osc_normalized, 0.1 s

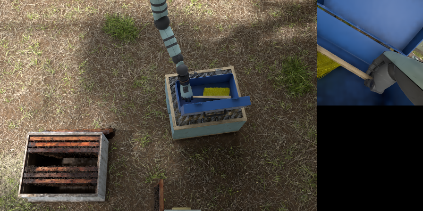R 309 380 331, -9 14 -99, 86 51 0, 12, tips 15 32 124, 22 59 125, 5 58 125, -12 56 122, -30 55 109. Base. Camera 1127 521 2261, -33 -15 -93, -38 92 -2

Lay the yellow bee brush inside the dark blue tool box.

[0.000, 0.003, -0.040, 0.000, 0.000, 0.000, 1.00, 0.000, 0.000, 0.000, 0.000, 0.000, 0.000, 0.000, 0.000, 0.000, 0.000, 0.000, 0.000, 0.000, 0.000, 0.000, 0.000, 0.000, 0.000]
